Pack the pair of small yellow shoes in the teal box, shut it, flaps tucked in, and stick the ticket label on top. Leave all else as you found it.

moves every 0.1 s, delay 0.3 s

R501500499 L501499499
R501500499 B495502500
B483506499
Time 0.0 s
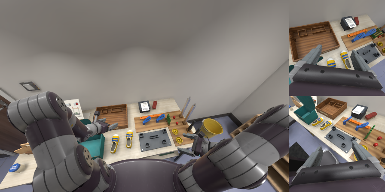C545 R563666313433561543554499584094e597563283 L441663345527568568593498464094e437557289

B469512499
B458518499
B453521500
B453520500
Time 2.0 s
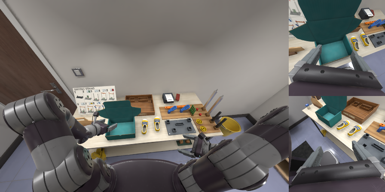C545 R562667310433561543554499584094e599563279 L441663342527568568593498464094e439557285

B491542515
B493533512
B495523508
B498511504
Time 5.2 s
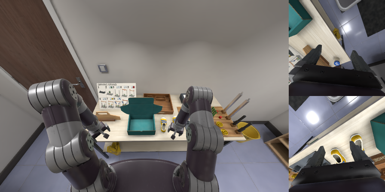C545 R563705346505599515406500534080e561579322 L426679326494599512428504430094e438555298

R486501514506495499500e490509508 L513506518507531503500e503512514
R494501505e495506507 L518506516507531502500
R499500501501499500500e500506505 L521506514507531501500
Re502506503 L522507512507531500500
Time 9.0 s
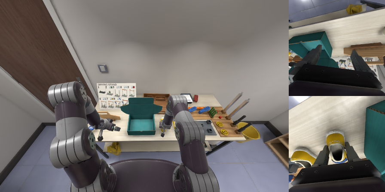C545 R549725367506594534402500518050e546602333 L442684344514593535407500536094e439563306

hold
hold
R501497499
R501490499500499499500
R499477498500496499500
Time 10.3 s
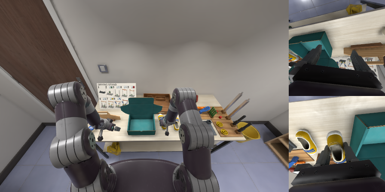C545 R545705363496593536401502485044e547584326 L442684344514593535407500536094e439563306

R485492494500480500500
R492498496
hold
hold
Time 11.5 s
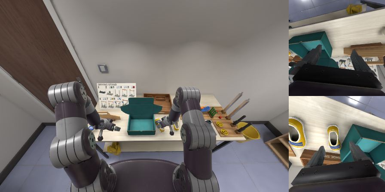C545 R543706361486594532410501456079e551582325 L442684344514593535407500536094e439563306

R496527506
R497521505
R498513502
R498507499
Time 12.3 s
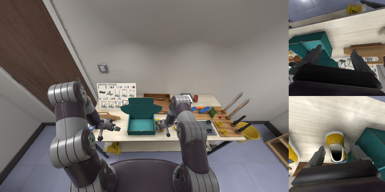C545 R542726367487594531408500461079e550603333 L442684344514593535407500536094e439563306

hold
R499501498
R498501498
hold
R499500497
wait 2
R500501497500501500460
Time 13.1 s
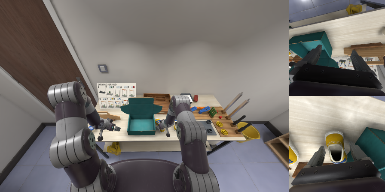C545 R542726367487594532408500461079e550603333 L442684344514593535407500536094e439563306

R500501498500501500460
R499500498500500500465
hold
R499502498
hold
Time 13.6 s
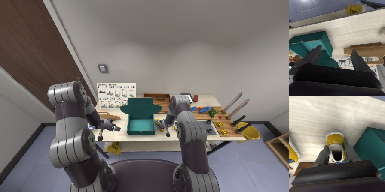C545 R542725368488594532408501462048e550603333 L442684344514593535407500536094e439563306

hold
R501498497
R502494496
R504484493
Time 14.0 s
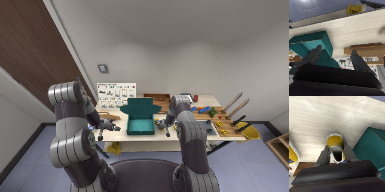C545 R542725367487594531408500461044e550603333 L442684344514593535407500536094e439563306

R506473490
R506465485500499501500
R503462483500497501500
R496463485501492500500
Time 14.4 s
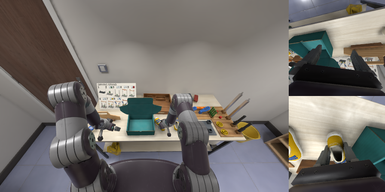C545 R544720366487594532408501461044e551599331 L442684344514593535407500536094e439563306

R487465488501487500500
R478471492501481500500
R471479497501478500500
R468490502502477499500
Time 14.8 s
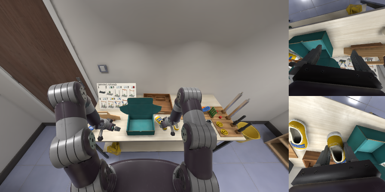C545 R544703360485594531411501454044e552583326 L441684344514593535407500536094e438563306

R467499506502476499500
R466504508502476500500
R467505508502477500500
R467505509503477500500
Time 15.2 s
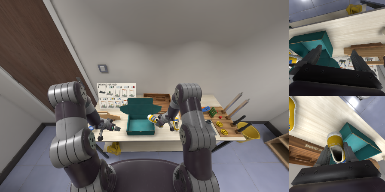C545 R532695362477594527432504427044e547575322 L442684344514593535407500536094e439563306

R468505509503477500500
R470504509502478500500
R473504508502480499500
R480503505502485500500
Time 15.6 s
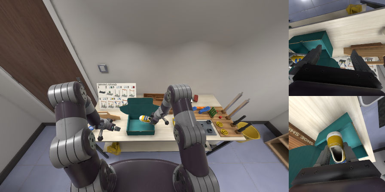C545 R517697367470593520462507408044e540578325 L442684344514593535407500536094e439563306

R488502503502491500500
R496501500501495500500
hold
R501500497501500501500
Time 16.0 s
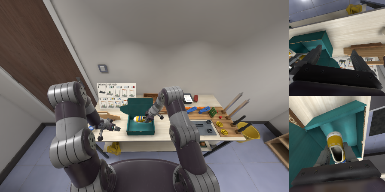C545 R506698372467593514487510401044e534583327 L442684344514593535407500536094e439563306

hold
hold
R498506498
R495512500502499501500
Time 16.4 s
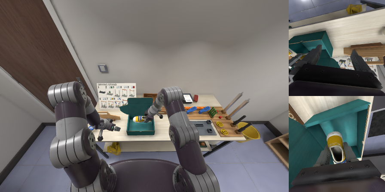C545 R505698372467593513490511401044e533584327 L442684344514593535407500536094e439563306

R492520501503498501500
R490527503504498501500
R491530505503498501500
R494529505502499501500
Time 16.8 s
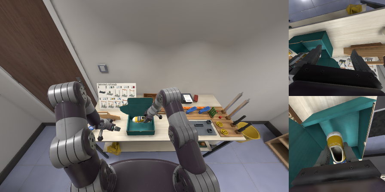C545 R503701373466593514491512401044e532586328 L442684344514593535407500536094e439563306

R498527504
R500525503
R501521501501500500500
R501516499
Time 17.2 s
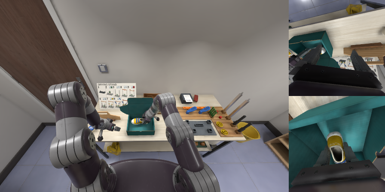C545 R500714377465592516493514401044e530598331 L442684344514593535407500536094e439563306

R501510498
R501506496
hold
hold
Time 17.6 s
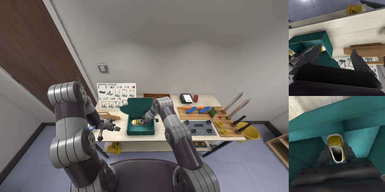C545 R499723379466592516493515401044e529608333 L442684344514593535407500536094e439563306

hold
hold
R502500496
R502500497
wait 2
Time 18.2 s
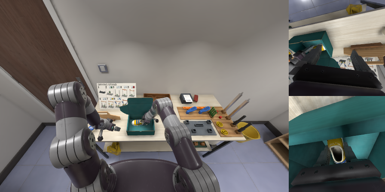C545 R499724379466592516493515401044e529609334 L442684344514593535407500536094e439563306

hold
R501500496500500500511
hold
hold
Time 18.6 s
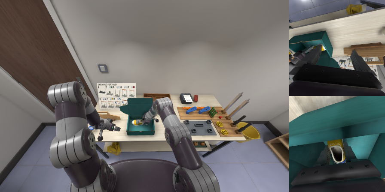C545 R500724379466592517493515401044e529609334 L442684344514593535407500536094e439563306

R501501495
hold
R501500495
R503496495
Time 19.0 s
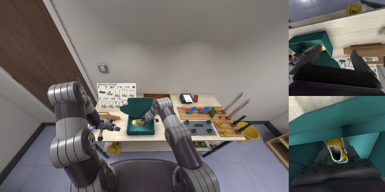C545 R500723379466593516493515401055e529609334 L442684344514593535407500536094e439563306

R505491494
R507483493501500501500
R511473490
R515465488500501501500
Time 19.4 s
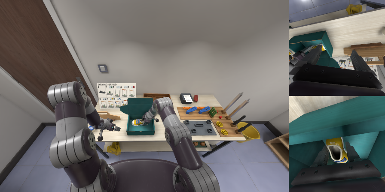C545 R500722379466593516493515401055e529608334 L442684344514593535407500536094e439563306

R519460487500503501500
R524464486499508501500
R530474484498515501500
R535484483498522502500
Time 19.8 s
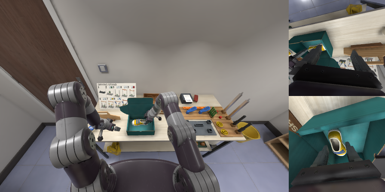C545 R505709376465592517492516402055e532597332 L442684344514593535407501536094e439563306

R538490483498527503500
R540492483498529503500
R541493482498529502500
R541495483498529502500e519493498
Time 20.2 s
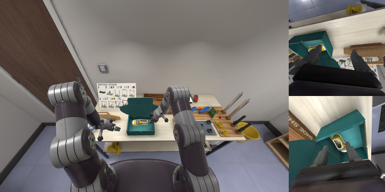C545 R519698371469592524466513407055e540582327 L442684344514593535407501536094e439563306

R542496484498530502500e519497499
R544501488498530501500e520502500
R547509493498530501500e522511504
R550515497498530502500e525516508
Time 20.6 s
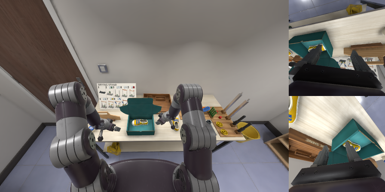C545 R537695365477592533428508431055e549576323 L442685344514593535407501536094e438564306

R552519498498530502500e527521510
R552520499498529502500e526522510
R550519499498528502500
R541516499498524501500
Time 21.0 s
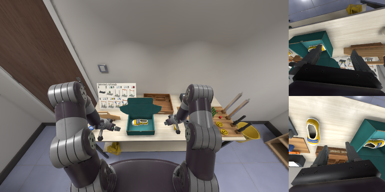C545 R559698363490592538405503469055e560576322 L442684344514593535407500536094e439563306

R528511498499517500500
R516506499500510500500
R507503499
hold
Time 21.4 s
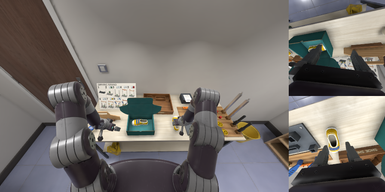C545 R577705363502593536400499506055e571583324 L441684344514593535407500536094e438563306

hold
hold
hold
hold
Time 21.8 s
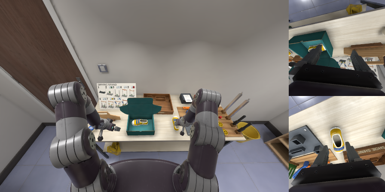C545 R581706363504593536401499512055e573585324 L441685344514593535407500536094e438563306

R498501498
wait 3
R500507501500500500530
R500514504
R500525508499500499500
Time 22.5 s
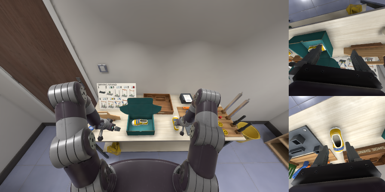C545 R580707363504593536401499512055e573585324 L441685344514593535407500536094e438563306

R500533512
R500533512
R500528509500500500500
R500519505
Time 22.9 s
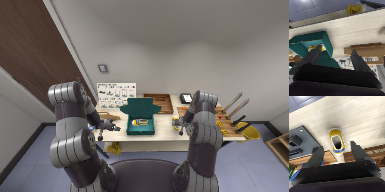C545 R580713366504593535401500512085e573591327 L441684344514593535407500536094e438563306

R500510502
R500504499
hold
hold
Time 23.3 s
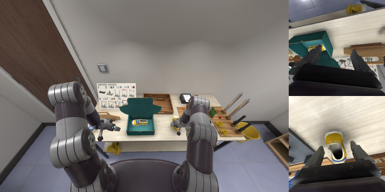C545 R581725370504594534401500512085e573603331 L441685344514593535407500536094e438563306

hold
R499501499500500500460
R499501499500500500460
R499500498500500500460
R500500498500500500477
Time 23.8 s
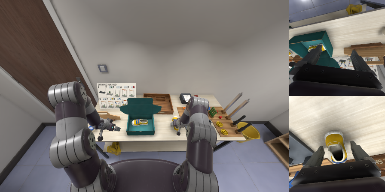C545 R581726371504594535401500512085e573604331 L441685344514593535407500536094e438563306

hold
hold
hold
hold
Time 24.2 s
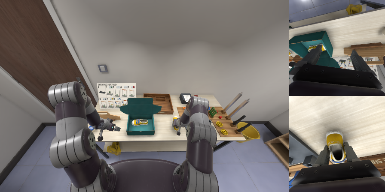C545 R581725371504594535401500512047e573604331 L442684344514593535407500536094e439563307

hold
R499497499
R497490498500499500500
R492477496501496500500
R486466493501492501500
